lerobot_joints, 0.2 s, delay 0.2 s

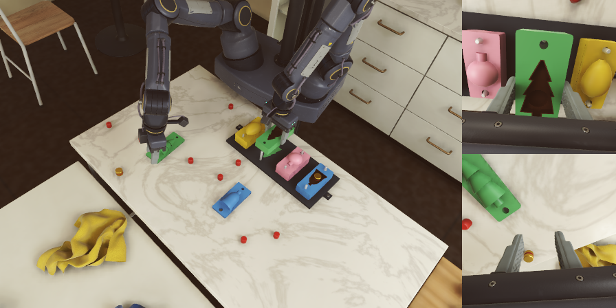R joints 4 63 33 65 -62 69 -105, 631 -113 960, 14 -9 -99, 56 83 0, 42. L joints -30 25 -21 133 -23 29 21, 318 163 960, 0 0 -100, -17 -99 0, 58. Torso joints 591. Base. Camera 1134 477 1956, -52 -31 -79, -57 82 5
{"right_j1.pos": 4.2, "right_j2.pos": 63.5, "right_j3.pos": 33.3, "right_j4.pos": 64.6, "right_j5.pos": -62.0, "right_j6.pos": 69.4, "right_j7.pos": -105.3, "right_grip.pos": 38, "left_j1.pos": -29.9, "left_j2.pos": 24.5, "left_j3.pos": -21.3, "left_j4.pos": 132.9, "left_j5.pos": -23.4, "left_j6.pos": 29.4, "left_j7.pos": 21.2, "left_grip.pos": 53, "t1.pos": 591.0, "forward.pos": 0.0, "left.pos": 0.0, "turn_left.pos": 0.0}

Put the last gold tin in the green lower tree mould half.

{"right_j1.pos": 6.6, "right_j2.pos": 69.3, "right_j3.pos": 31.2, "right_j4.pos": 45.9, "right_j5.pos": -61.2, "right_j6.pos": 72.0, "right_j7.pos": -116.2, "right_grip.pos": 38, "left_j1.pos": -29.9, "left_j2.pos": 25.7, "left_j3.pos": -21.1, "left_j4.pos": 133.2, "left_j5.pos": -23.4, "left_j6.pos": 28.1, "left_j7.pos": 21.5, "left_grip.pos": 43, "t1.pos": 591.0, "forward.pos": 0.0, "left.pos": -0.2, "turn_left.pos": 0.0}
